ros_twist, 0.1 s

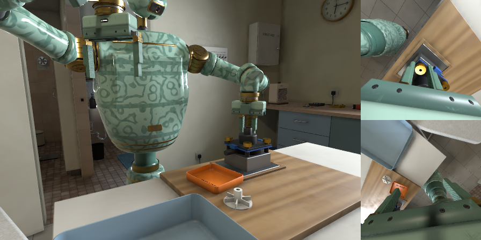R 414 -190 337, 0 0 -100, -64 -77 0, 110. L 350 287 119, 0 -1 -100, 87 50 0, 30. Base. Camera 946 -285 309, -88 44 -17, 45 89 -2

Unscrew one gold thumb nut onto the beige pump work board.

right_twist: {linear: {x: 0.000, y: 0.000, z: 0.000}, angular: {x: 0.00, y: 0.00, z: 0.00}}
right_gripper: {position: 0.110}
left_twist: {linear: {x: 0.001, y: -0.010, z: 0.007}, angular: {x: 0.01, y: 0.00, z: 1.26}}
left_gripper: {position: 0.017}
cmd_vel: {linear: {x: 0.000, y: 0.000}, angular: {z: 0.00}}
